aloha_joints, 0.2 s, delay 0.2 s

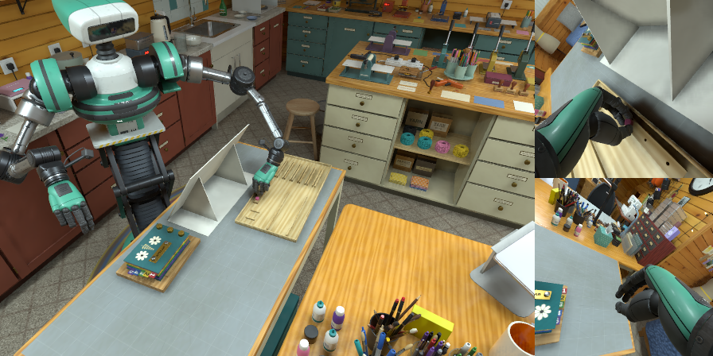R joints 28 41 -16 114 34 -72 19, 551 -234 278, 25 3 -97, 95 17 25, 4, tips 15 37 124, 23 56 126, 6 56 126, -10 40 66, -21 39 60. L joints 54 70 -84 70 132 -57 -102, 407 414 28, 0 2 -100, -22 97 1, 6, tips 15 -35 124, 24 -58 126, 6 -54 125, -10 -40 60, -21 -39 54. Torso joints 350. Base. Camera 1383 -160 977, -67 41 -61, 52 86 1
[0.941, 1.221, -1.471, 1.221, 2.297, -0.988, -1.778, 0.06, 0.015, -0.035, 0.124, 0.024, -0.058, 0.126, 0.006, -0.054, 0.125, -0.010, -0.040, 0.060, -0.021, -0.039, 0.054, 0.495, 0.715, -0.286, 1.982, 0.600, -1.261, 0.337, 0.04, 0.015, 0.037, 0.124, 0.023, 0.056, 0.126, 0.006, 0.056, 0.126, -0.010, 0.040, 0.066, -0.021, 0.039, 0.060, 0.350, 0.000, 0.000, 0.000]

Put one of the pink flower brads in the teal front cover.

[0.977, 1.277, -1.455, 1.302, 2.260, -1.011, -1.711, 0.00, 0.017, -0.050, 0.119, 0.022, -0.049, 0.123, 0.006, -0.049, 0.122, -0.010, -0.042, 0.056, -0.021, -0.040, 0.052, 0.493, 0.716, -0.284, 1.984, 0.601, -1.260, 0.337, 0.04, 0.015, 0.037, 0.125, 0.023, 0.055, 0.125, 0.006, 0.055, 0.126, -0.010, 0.041, 0.066, -0.021, 0.039, 0.060, 0.350, 0.000, 0.000, 0.000]
